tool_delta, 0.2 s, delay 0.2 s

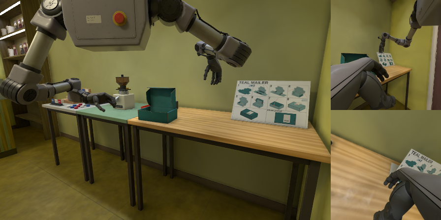R 284 54 1122, -30 93 -23, 73 37 57, 72, tips 15 3 124, 24 90 126, 5 90 125, -15 90 122, -37 90 109. L -320 177 930, 64 61 -47, -76 44 -47, 48, tips 15 -16 124, 23 -79 125, 5 -78 125, -14 -79 122, -35 -79 109. Base. Camera 1110, 0 21 98, 100 2 0

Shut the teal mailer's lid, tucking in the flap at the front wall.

R501499502499500500499t500499500i500501500m500501500r500500500l500500500 L500501499500500500501t500500500i500500500m500500500r500500500l500500500 B452586625
